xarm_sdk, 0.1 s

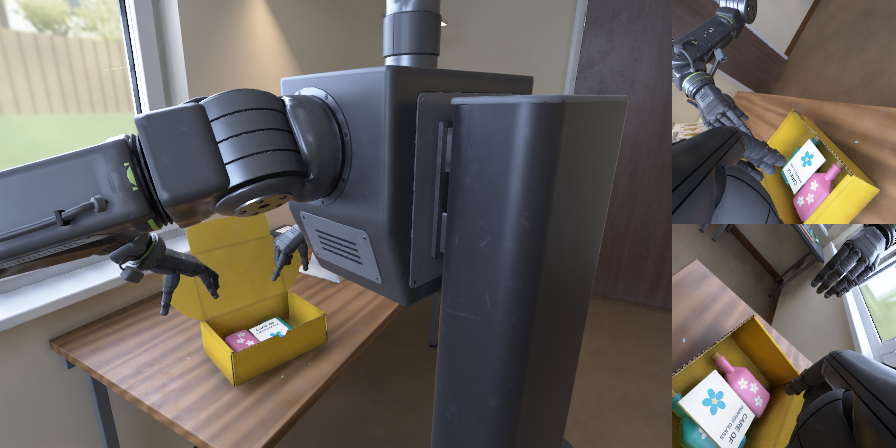R 464 -84 173, 19 1 -98, 1 100 1, 54, tips 13 -7 104, 12 83 106, 5 36 62, -8 34 56, -18 33 50. L 413 171 208, 17 -7 -98, 7 100 -6, 80, tips 12 7 104, 18 -85 105, 3 -86 105, -11 -86 102, -23 -82 89. Base. Camera -259 385 552, 73 -62 -29, -65 -76 -1
right.set_servo_cartesian([463.9, -84.0, 173.1, 179.3, 11.0, 179.3])
right.set_gripper_position(566)
right.move_thumb(12.9, -6.8, 104.3)
right.move_index(12.4, 82.7, 105.7)
right.move_middle(4.8, 36.1, 62.2)
right.move_ring(-8.3, 33.7, 55.6)
right.move_little(-18.0, 33.0, 50.0)
left.set_servo_cartesian([413.4, 170.9, 207.6, -176.3, 9.9, 176.7])
left.set_gripper_position(842)
left.move_thumb(12.4, 7.0, 104.3)
left.move_index(17.5, -85.4, 105.5)
left.move_middle(3.4, -85.7, 105.1)
left.move_ring(-10.6, -85.8, 101.8)
left.move_little(-22.9, -82.4, 88.6)
base.move(0.0, 0.0, 0.0)

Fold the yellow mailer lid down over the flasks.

right.set_servo_cartesian([470.1, -139.0, 218.2, 178.6, 15.1, 182.2])
right.set_gripper_position(568)
right.move_thumb(13.0, -6.3, 104.6)
right.move_index(12.4, 85.7, 104.7)
right.move_middle(4.8, 36.4, 61.8)
right.move_ring(-8.4, 33.5, 55.5)
right.move_little(-17.5, 33.3, 49.1)
left.set_servo_cartesian([463.8, 143.3, 226.1, -177.8, 15.3, 175.3])
left.set_gripper_position(845)
left.move_thumb(12.2, 7.1, 104.1)
left.move_index(17.7, -85.8, 105.4)
left.move_middle(3.6, -86.4, 105.6)
left.move_ring(-10.5, -86.4, 102.1)
left.move_little(-23.3, -84.2, 87.6)
base.move(0.0, 0.1, 0.0)
